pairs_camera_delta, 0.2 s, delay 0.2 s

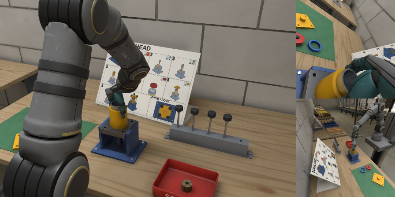R -97 38 886, 1 88 47, -50 -41 76, 53, tips 13 5 105, 20 71 106, 5 70 106. Base. Camera 605, 0 -88 -47

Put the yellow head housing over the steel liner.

position x=+0 y=-15 z=-8 rotation rx=+0.0 ry=-0.2 rz=-0.1 grip=+8 thumb thumb_x=+0 thumb_y=-5 thumb_z=+0 index index_x=+0 index_y=+6 index_z=+0 middle middle_x=+0 middle_y=+6 middle_z=+0 | base forward=+0 left=+0 turn_left=+0.0
